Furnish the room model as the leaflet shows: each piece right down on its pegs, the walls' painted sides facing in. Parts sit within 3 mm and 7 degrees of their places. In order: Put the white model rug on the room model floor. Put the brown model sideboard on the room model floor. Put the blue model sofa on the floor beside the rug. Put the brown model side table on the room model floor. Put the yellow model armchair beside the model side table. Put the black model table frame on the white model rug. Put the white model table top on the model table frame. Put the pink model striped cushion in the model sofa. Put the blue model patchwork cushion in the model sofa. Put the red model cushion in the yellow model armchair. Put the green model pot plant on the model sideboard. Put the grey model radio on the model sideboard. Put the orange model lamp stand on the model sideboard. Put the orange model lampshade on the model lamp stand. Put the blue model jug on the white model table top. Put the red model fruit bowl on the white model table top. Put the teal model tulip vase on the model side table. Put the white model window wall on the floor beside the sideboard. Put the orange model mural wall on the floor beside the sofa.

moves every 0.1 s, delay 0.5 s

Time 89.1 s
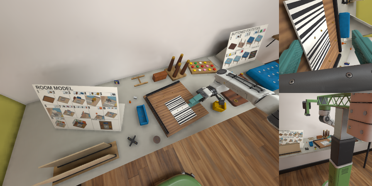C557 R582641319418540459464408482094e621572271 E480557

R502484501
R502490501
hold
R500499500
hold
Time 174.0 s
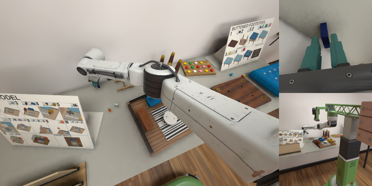C557 R425630351465594504487500401021e516559300 E480557

R500499500500500500495
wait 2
R502495500500499500500
R506490500500498500500
R518487500500496500500e528497513
R530486499500494500500e542499517
R539485500500492500500e547500517
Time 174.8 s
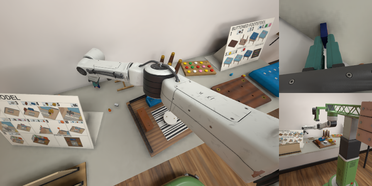C557 R425630351465594504487500401011e515559300 E480557

R543485500500489500500e549501513
R545486502499487500500e546498510
R544486503499486500500
R540487504500487500500
R536489504500489499500
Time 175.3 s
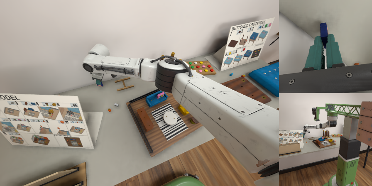C557 R434624351465594503494501400011e526558305 E480557

R526492504499492499500
R516494502
R508497501500498500500
hold
R500500500500500500500
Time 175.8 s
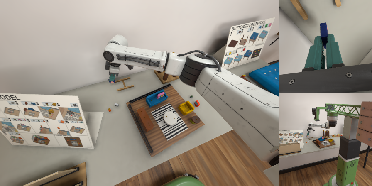C557 R457617352465593495517501401011e549558310 E480557

hold
hold
B493497500
B480493500
B467488500
B458484500
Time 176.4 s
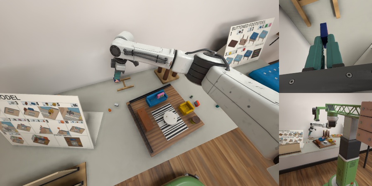C557 R463615353466594492523500403011e555557311 E480557

B451481500
B447480500
B447480500
B451482500
B459485500
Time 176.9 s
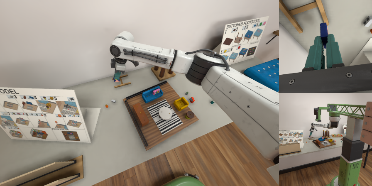C557 R463615353466594492523500403011e554557313 E480557

B469489500
B482493500
hold
hold
hold
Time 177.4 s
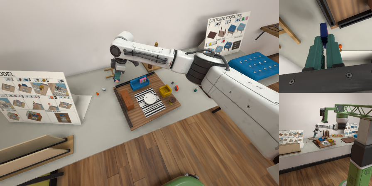C557 R463615353466594492522500403011e554557313 E480557

hold
hold
R504495498500499500500
R509488496500498500500
R517480493500496500500
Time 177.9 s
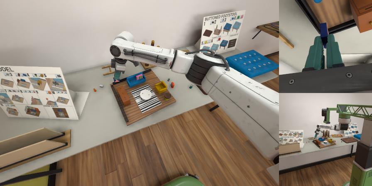C557 R463616353466594492523500403011e555557311 E480557

R524477491500493500500
R533483495500490500500
R539493501499488500500e527494499
R537505507499489500500
R531512511500492500500
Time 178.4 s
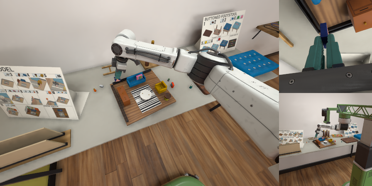C557 R466612352466594492524500403011e558557311 E480557

R521513509500495499500
R512509506
R505505503
R502503502
hold
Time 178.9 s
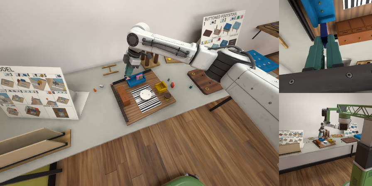C557 R483608352468593485542500409011e571554310 E480557

R500500500500499500500
hold
hold
R500502499
R501505499501500501500
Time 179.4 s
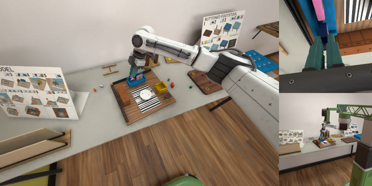C557 R488612355469594485544500410011e573556310 E480557

R501507500
R501506500
R500506500
R500506500
R500505500
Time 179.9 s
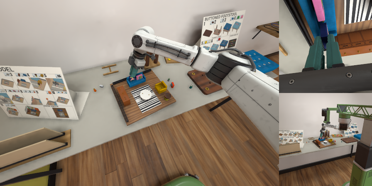C557 R488613355469594484545500411011e573556309 E480557

R500504500
hold
hold
hold
hold
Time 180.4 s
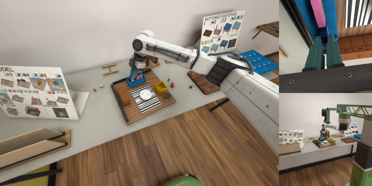C557 R488616355468594485545501411011e573558309 E480557

R500500499500500500510
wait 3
R500500500
hold
R500497500
R500493500
R500490500
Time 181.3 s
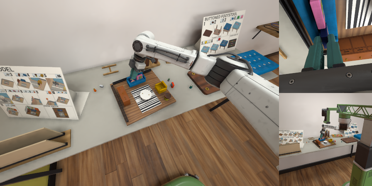C557 R488617355468594485545501411017e573559308 E480557

R500489500e501492503
R500492500
R500496500
hold
hold
